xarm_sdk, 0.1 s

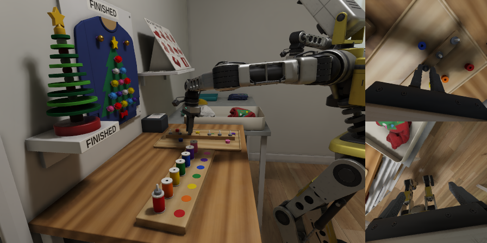R 307 -151 245, 0 0 -100, 0 -100 0, 110. L 485 431 47, 3 12 -99, 96 -29 -1, 19. Base. Camera -279 989 356, 80 -54 -27, -58 -82 -5
right.set_servo_cartesian([306.5, -150.6, 244.8, -180.0, 0.0, 0.0])
right.set_gripper_position(850)
left.set_servo_cartesian([485.0, 430.9, 47.0, -179.6, -6.9, 73.4])
left.set_gripper_position(145)
base.move(0.0, 0.0, 0.0)

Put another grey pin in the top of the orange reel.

left.set_gripper_position(0)
base.move(-0.1, 0.0, 0.0)
